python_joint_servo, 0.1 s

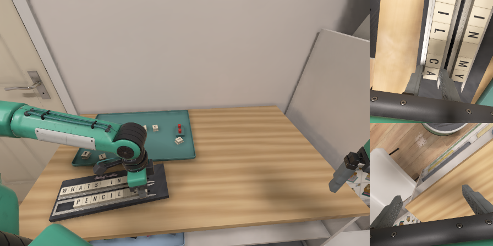R joints 107 52 -89 123 -73 97 -108, 454 -211 231, 0 0 -100, 0 100 0, 110. L joints 101 72 -115 139 81 -78 15, 371 298 40, 0 0 -100, 79 61 0, 32. Torso joints 592. Base. Head 25 38. Camera 133 37 556, 72 33 -61, 42 -91 0
right.servo_j([1.875, 0.913, -1.546, 2.146, -1.269, 1.690, -1.888])
right.gripper.move(0.110)
left.servo_j([1.760, 1.249, -2.004, 2.428, 1.414, -1.363, 0.266])
left.gripper.move(0.032)
torso.move(0.592)
base.move(0.000, 0.000, 0.000)
head.move(0.435, 0.655)

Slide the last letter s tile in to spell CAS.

left.servo_j([1.787, 1.256, -1.978, 2.433, 1.459, -1.392, 0.265])
head.move(0.433, 0.655)
